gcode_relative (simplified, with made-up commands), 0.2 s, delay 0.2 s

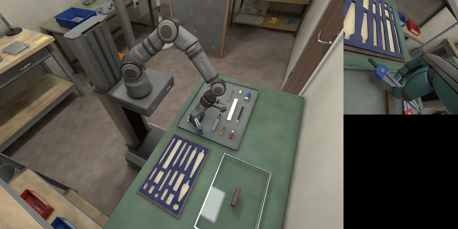R 419 -19 58, 0 0 -100, -66 -75 0, 14, tips 13 24 104, 18 52 105, 3 50 105. Base. Camera 628 -493 799, -37 49 -79, 87 49 -11

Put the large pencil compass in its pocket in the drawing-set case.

G91 G1 X-1.1 Y-18.4 Z0.6 A-0.6 B0.0 C12.3 S0.4
